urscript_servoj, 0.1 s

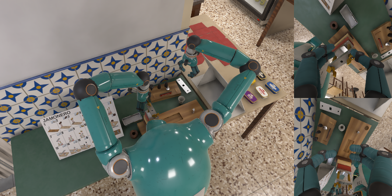R joints 111 91 -83 110 -66 95 19, 389 -327 348, 1 1 -100, -91 -41 -1, 29, tips 0 -23 129, 12 23 131, -12 22 130. L joints 144 38 -108 112 -47 60 37, 317 -16 297, 0 -1 -100, 73 -69 1, 40, tips 0 28 145, 12 -29 147, -12 -29 147. Torso joints 482. Base. Camera -312 234 1336, 53 -23 -82, -41 -91 -1
servoj([1.9438, 1.5946, -1.4469, 1.9196, -1.1552, 1.6661, 0.3276]) # right
rq_move(197) # right
set_thumb([0.000, -0.023, 0.129]) # right
set_index([0.012, 0.023, 0.131]) # right
set_middle([-0.012, 0.022, 0.130]) # right
servoj([2.5053, 0.6708, -1.8883, 1.9539, -0.8172, 1.0434, 0.6420]) # left
rq_move(175) # left
set_thumb([0.000, 0.028, 0.145]) # left
set_index([0.012, -0.029, 0.147]) # left
set_middle([-0.012, -0.029, 0.147]) # left
set_torso([0.482])
set_base([0.000, 0.000, 0.0000])

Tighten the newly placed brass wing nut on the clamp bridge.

servoj([1.9431, 1.5952, -1.4473, 1.9184, -1.1554, 1.6658, 0.3257]) # right
set_thumb([0.000, -0.024, 0.129]) # right
set_middle([-0.012, 0.023, 0.130]) # right
servoj([2.5116, 0.6385, -1.8894, 1.9235, -0.8055, 1.0485, 0.6747]) # left
rq_move(166) # left
set_thumb([0.000, 0.032, 0.146]) # left
set_middle([-0.012, -0.028, 0.147]) # left
